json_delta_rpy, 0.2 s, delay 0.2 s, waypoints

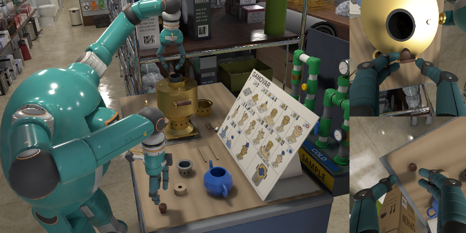R 380 -257 100, 0 4 -100, 4 100 4, 42, tips 0 -30 146, 12 29 147, -12 29 147. L 352 283 288, -7 1 -100, -99 -15 7, 30, tips 0 24 146, 12 -23 147, -12 -23 146. Base. Camera 564 -986 727, -15 87 -46, 99 13 -7

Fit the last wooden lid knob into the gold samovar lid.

{"right": {"position": {"x": 1.5, "y": 15.4, "z": -29.9}, "rotation": {"roll": 0.6, "pitch": -0.5, "yaw": 8.0}, "thumb": {"thumb_x": 0.0, "thumb_y": -0.1, "thumb_z": 0.0}, "index": {"index_x": 0.0, "index_y": 0.1, "index_z": -0.1}, "middle": {"middle_x": 0.0, "middle_y": 0.1, "middle_z": -0.1}}, "left": {"position": {"x": -0.1, "y": 0.0, "z": -0.1}, "rotation": {"roll": -0.2, "pitch": 0.2, "yaw": 0.5}, "thumb": {"thumb_x": 0.0, "thumb_y": 0.3, "thumb_z": 0.1}, "index": {"index_x": 0.0, "index_y": -0.6, "index_z": 0.2}, "middle": {"middle_x": 0.0, "middle_y": 0.1, "middle_z": 0.1}}, "base": {"forward": -0.3, "left": -0.1, "turn_left": 0.0}}
